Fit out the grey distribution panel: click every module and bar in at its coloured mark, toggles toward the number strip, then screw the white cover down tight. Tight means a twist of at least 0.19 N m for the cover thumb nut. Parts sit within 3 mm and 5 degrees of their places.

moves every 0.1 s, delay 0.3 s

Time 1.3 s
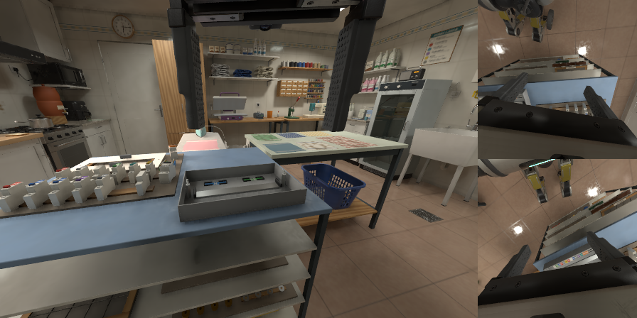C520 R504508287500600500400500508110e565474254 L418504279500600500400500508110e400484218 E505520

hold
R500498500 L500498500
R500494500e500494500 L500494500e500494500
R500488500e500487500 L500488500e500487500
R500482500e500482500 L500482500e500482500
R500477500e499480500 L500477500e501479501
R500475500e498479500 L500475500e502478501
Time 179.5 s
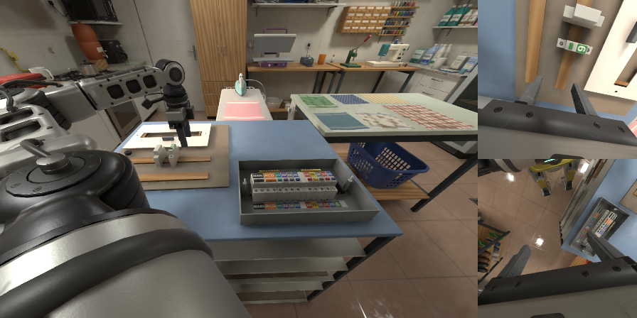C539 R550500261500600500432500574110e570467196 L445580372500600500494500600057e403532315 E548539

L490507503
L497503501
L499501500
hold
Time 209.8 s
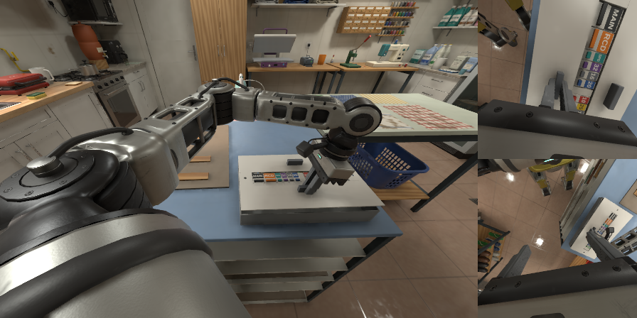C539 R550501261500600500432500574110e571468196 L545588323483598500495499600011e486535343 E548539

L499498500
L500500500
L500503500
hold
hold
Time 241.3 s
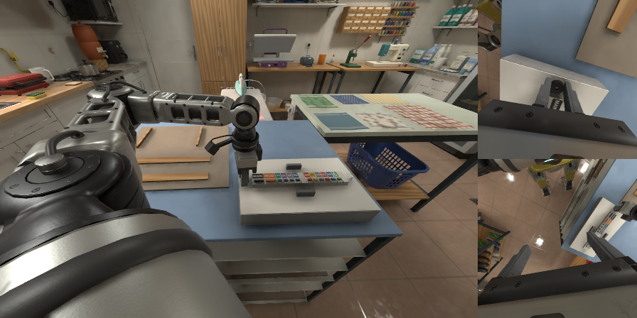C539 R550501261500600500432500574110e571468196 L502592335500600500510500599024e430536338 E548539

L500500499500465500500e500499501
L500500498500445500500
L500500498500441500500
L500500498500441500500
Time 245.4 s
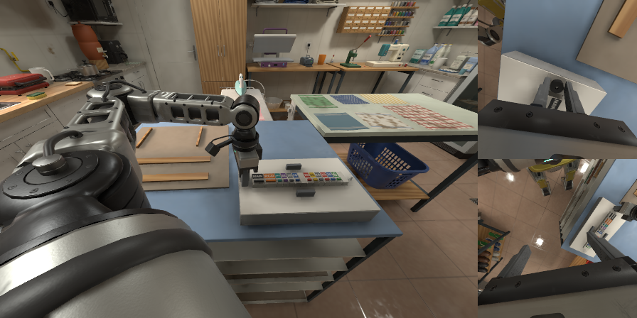C539 R550501261500600500432500574110e571468196 L502592334500600500459500591028e430536338 E548539

Re500501500 L500501502500555500500e499497500
L500500502500559500500
L500500502500559500500
L500500502500550500510
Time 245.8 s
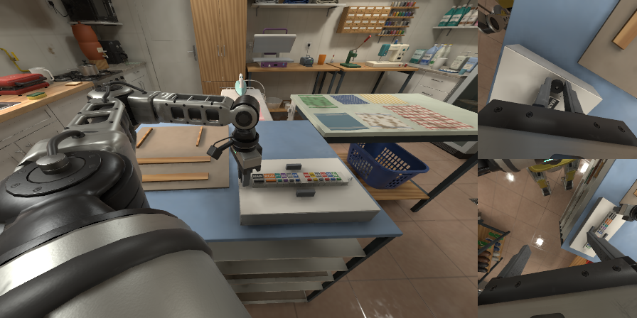C539 R550501261500600500432500574110e571468196 L502592335500600500487500599024e430535338 E548539

L500500500500509501504
L500500499500465500500
L500500498500445500500
L500500498500441500500
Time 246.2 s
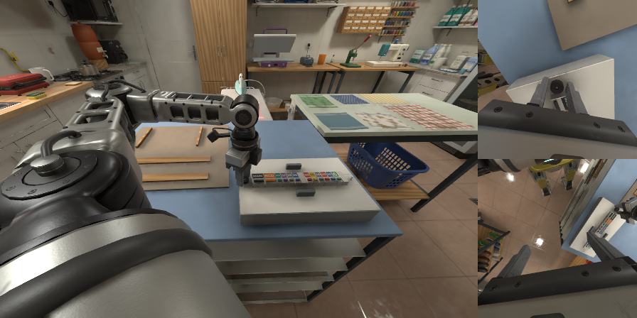C539 R550501261500600500432500574110e571468196 L502592335500600500543500590034e430535338 E548539

L501500498500441500500e500498501
L501500498500450500500
L500500500500491500491
L499501501500535500500
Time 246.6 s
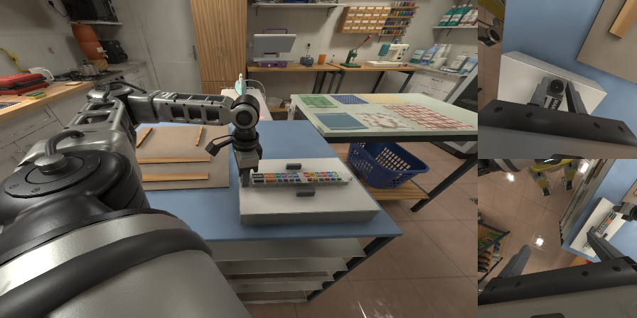C539 R550501261500600500432500574110e571468196 L502592334500600500459500591029e430536338 E548539

L499501502500555500500
L500500502500559500500
L500500502500559500500
L501500502500551500510
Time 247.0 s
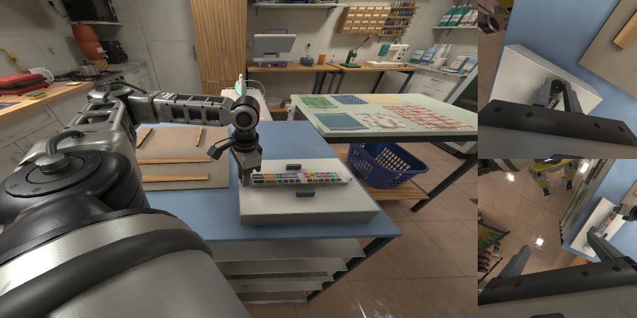C539 R550501261500600500432500574110e571468196 L502592335500600500498500600023e430536338 E548539

Re500501500 L500500500500509500505e500497500
L500500499500465500500
L500500498500445500500
L500500498500441500500
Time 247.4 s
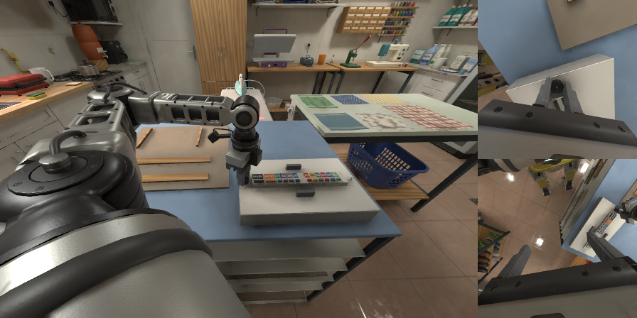C539 R550501261500600500432500574110e571468196 L502592335500600500543500590033e430536338 E548539

L500500498500441500500
L500500498500450500492
L500500500500491500500
L500500501500535500500
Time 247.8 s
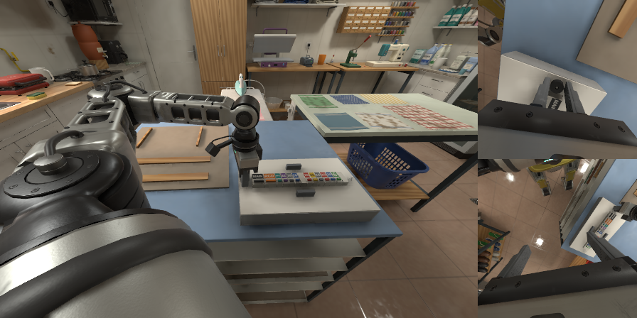C539 R550501261500600500432500574110e571468196 L502592334500600500459499591028e430536338 E548539

Re500501500 L500500502500555500500e499497499
L500500502499559500500
L500500502499559500500
L500500502500550500510
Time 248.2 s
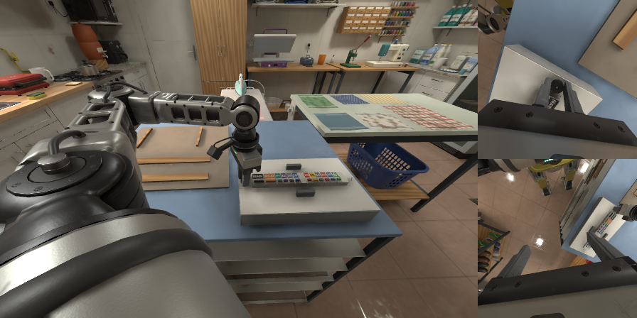C539 R550501261500600500432500574110e571468196 L502592334500600500487499599024e430536338 E548539

L500500500500509500504
L500500499500465500500
L500500498500445500500
L500500498500441500500
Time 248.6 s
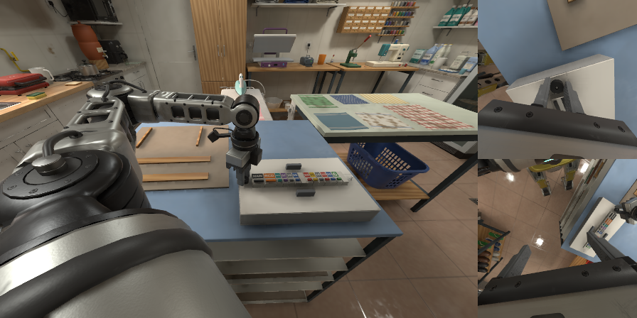C539 R550501261500600500432500574110e571468196 L502592335500600500543500590028e430536338 E548539

L500500498500441500500e500497501
L500500498500450500492
L500500500500491500500
L500500501500535500500
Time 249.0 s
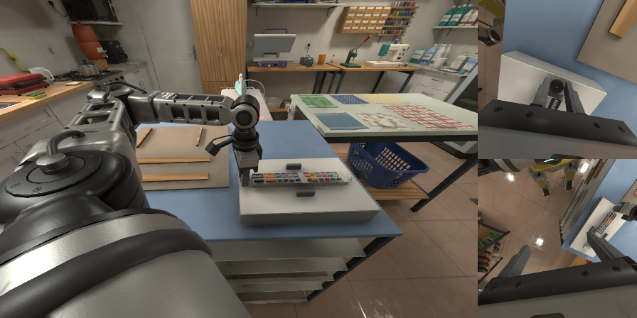C539 R550501261500600500432500574110e571468196 L502592334500600500459500591028e430536338 E548539

L500500502500555500500
L500500502500559500500
L500500502500559500500
L501500502500554500500
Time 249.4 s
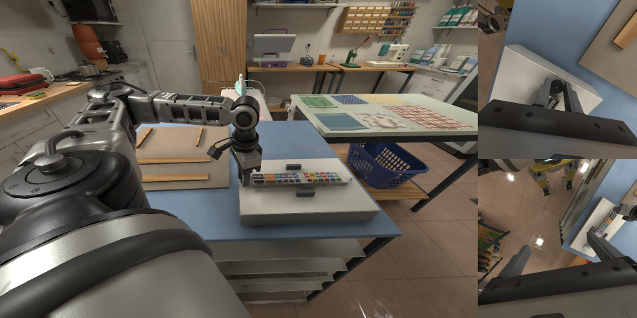C539 R550501261500600500432500574110e571468196 L502592334500600500487500599025e430536338 E548539

L501500501500534500500
hold
hold
L500500500500500500500
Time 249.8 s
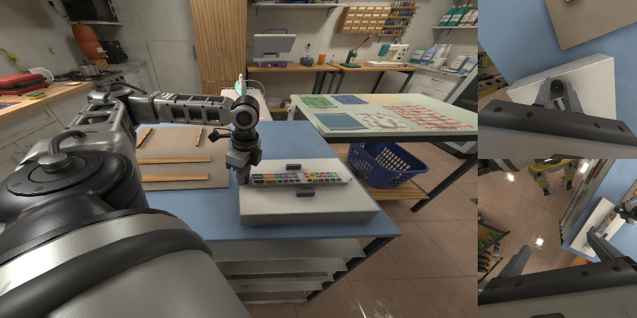C539 R550501261500600500432500574110e571468196 L502592335500600500557500582025e430537338 E548539

hold
L500500500500496500510
Re500501500 L500500499500475500503e500496500
L499500498500453500500
L500500498500444500500
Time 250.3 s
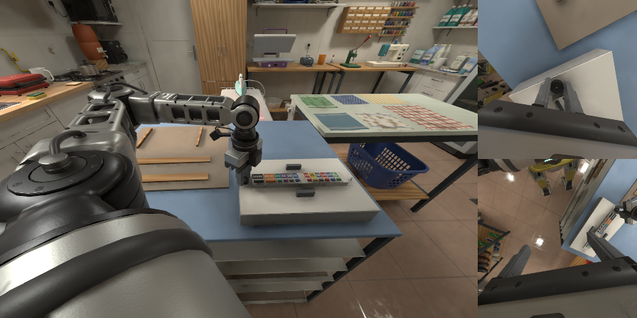C539 R550501261500600500432500574110e571468196 L502592335500600500557500583030e430537338 E548539

L500500498500442500500
L500500498500441500500
L500500498500449500492
L500500500500491500500
